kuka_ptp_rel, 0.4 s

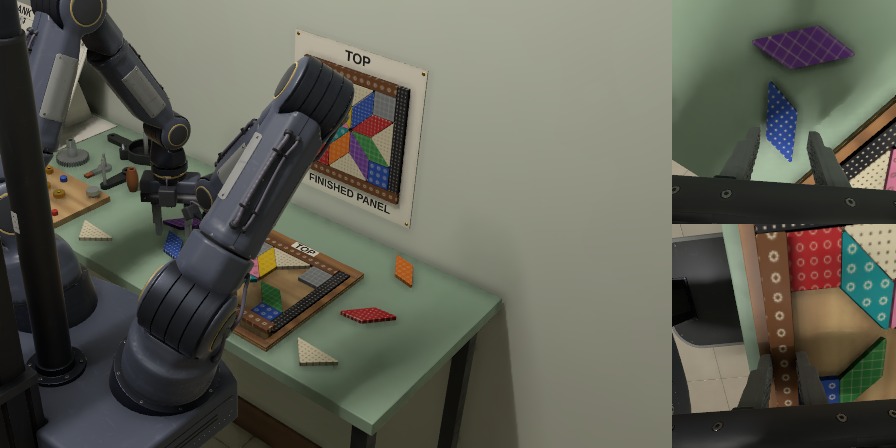R joints -14 41 23 127 -54 41 -6, 301 -38 40, 0 0 -100, 100 -1 0, 23. L joints -26 34 -28 119 -9 31 47, 393 188 47, 0 -1 -100, 60 -80 1, 47. Torso joints 493. Camera -583 -903 991, 69 49 -54, 61 -79 5

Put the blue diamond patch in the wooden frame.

R: PTP_REL {A1 -0.17, A2 0.16, A3 0.06, A4 0.16, A5 -0.33, A6 -0.37, A7 0.16}
R: GRIP(19.1)
L: PTP_REL {A1 0.24, A2 -0.08, A3 -0.08, A4 0.12, A5 -0.02, A6 -0.13, A7 -0.29}
